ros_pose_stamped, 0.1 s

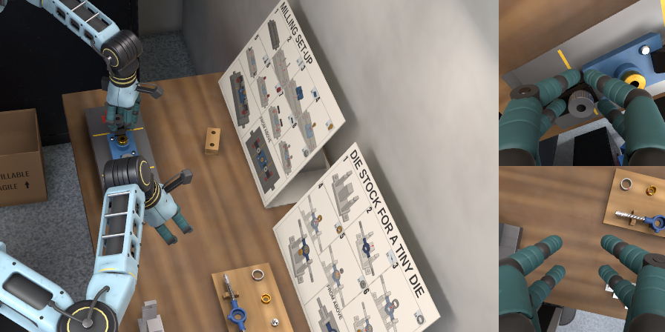R 463 -139 1036, 42 10 -90, 24 -97 1, 38, tips 19 -27 131, 19 27 131, -19 27 131, -19 -27 131. L 435 240 945, 0 0 -100, -46 -89 0, 3, tips 19 9 131, 19 -9 132, -19 -26 131, -19 26 131. Base. Camera 224 -1083 2387, 24 60 -76, 96 -28 8
right_pose: {position: {x: 0.4631, y: -0.1388, z: 1.0363}, orientation: {x: -0.969, y: -0.116, z: -0.217, w: 0.023}}
right_gripper: {position: 0.0376}
right_thumb: {thumb_x: 0.0186, thumb_y: -0.0270, thumb_z: 0.1312}
right_index: {index_x: 0.0186, index_y: 0.0268, index_z: 0.1311}
right_middle: {middle_x: -0.0186, middle_y: 0.0266, middle_z: 0.1309}
right_ring: {ring_x: -0.0186, ring_y: -0.0268, ring_z: 0.1311}
left_pose: {position: {x: 0.4346, y: 0.2397, z: 0.9447}, orientation: {x: 0.971, y: -0.239, z: 0.002, w: 0.001}}
left_gripper: {position: 0.0025}
left_thumb: {thumb_x: 0.0186, thumb_y: 0.0094, thumb_z: 0.1307}
left_index: {index_x: 0.0186, index_y: -0.0094, index_z: 0.1315}
left_middle: {middle_x: -0.0186, middle_y: -0.0257, middle_z: 0.1311}
left_ring: {ring_x: -0.0186, ring_y: 0.0256, ring_z: 0.1312}
base: {forward: 0.0000, left: 0.0000, turn_left: 0.000}

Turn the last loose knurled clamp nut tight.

right_pose: {position: {x: 0.4631, y: -0.1387, z: 1.0362}, orientation: {x: -0.969, y: -0.116, z: -0.218, w: 0.024}}
right_gripper: {position: 0.0381}
right_thumb: {thumb_x: 0.0186, thumb_y: -0.0274, thumb_z: 0.1305}
right_index: {index_x: 0.0186, index_y: 0.0271, index_z: 0.1312}
right_middle: {middle_x: -0.0186, middle_y: 0.0274, middle_z: 0.1313}
right_ring: {ring_x: -0.0186, ring_y: -0.0271, ring_z: 0.1312}
left_pose: {position: {x: 0.4361, y: 0.2514, z: 0.9441}, orientation: {x: 0.996, y: 0.086, z: 0.002, w: 0.000}}
left_gripper: {position: 0.0028}
left_thumb: {thumb_x: 0.0186, thumb_y: 0.0092, thumb_z: 0.1306}
left_index: {index_x: 0.0186, index_y: -0.0093, index_z: 0.1315}
left_middle: {middle_x: -0.0186, middle_y: -0.0258, middle_z: 0.1311}
left_ring: {ring_x: -0.0186, ring_y: 0.0254, ring_z: 0.1311}
base: {forward: -0.0001, left: 0.0001, turn_left: 0.001}
